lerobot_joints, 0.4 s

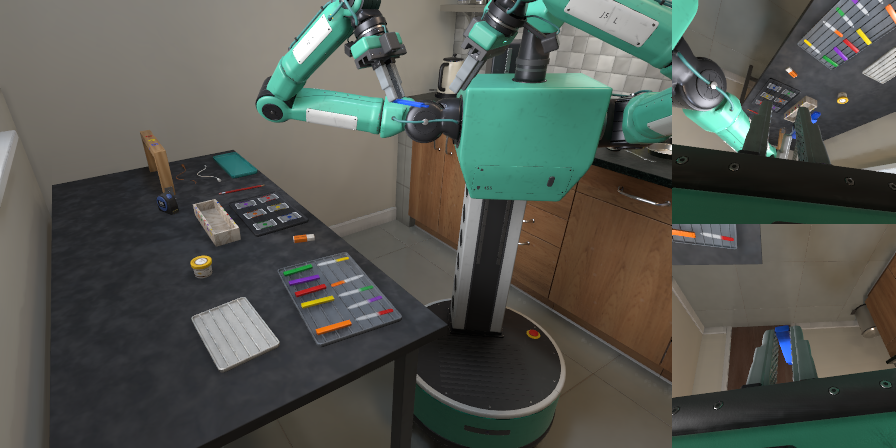R joints 14 96 47 130 138 -97 7, 287 -324 446, 31 40 -86, -78 62 1, 14. L joints 112 -2 -62 92 123 -85 -14, 321 -198 473, -26 -43 -86, 87 -50 -1, 24. Torso joints 553. Camera 1216 -300 638, -87 -15 -48, -15 99 -3
{"right_j1.pos": 14.3, "right_j2.pos": 95.9, "right_j3.pos": 46.8, "right_j4.pos": 129.7, "right_j5.pos": 138.4, "right_j6.pos": -97.5, "right_j7.pos": 7.5, "right_grip.pos": 12, "left_j1.pos": 112.2, "left_j2.pos": -1.5, "left_j3.pos": -61.9, "left_j4.pos": 91.6, "left_j5.pos": 123.4, "left_j6.pos": -85.4, "left_j7.pos": -14.2, "left_grip.pos": 22, "t1.pos": 552.6}

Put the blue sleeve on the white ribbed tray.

{"right_j1.pos": 12.2, "right_j2.pos": 84.3, "right_j3.pos": 42.7, "right_j4.pos": 133.9, "right_j5.pos": 118.3, "right_j6.pos": -102.8, "right_j7.pos": 19.0, "right_grip.pos": 0, "left_j1.pos": 111.4, "left_j2.pos": 1.8, "left_j3.pos": -60.5, "left_j4.pos": 92.1, "left_j5.pos": 124.5, "left_j6.pos": -88.3, "left_j7.pos": -15.7, "left_grip.pos": 22, "t1.pos": 552.8}
